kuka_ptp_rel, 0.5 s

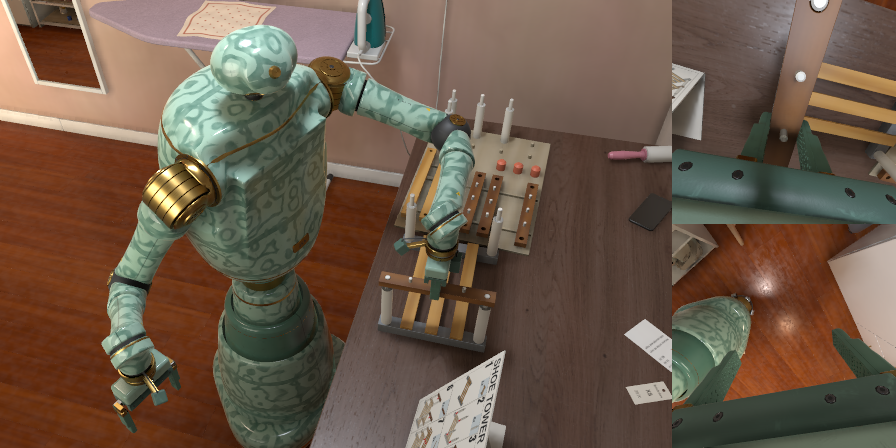R joints -24 11 56 133 141 165 74, 139 -479 120, 0 0 -100, 0 -100 0, 110. L joints 79 23 -83 92 110 -110 -55, 477 76 184, 0 0 -100, -36 93 0, 31. Torso joints 352. Base. Camera 888 -794 1305, -45 56 -70, 80 60 -3

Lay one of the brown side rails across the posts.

L: PTP_REL {A1 -1.52, A2 -0.20, A3 -0.12, A4 -0.72, A5 -2.02, A6 1.16, A7 -1.06}
L: GRIP(21.2)
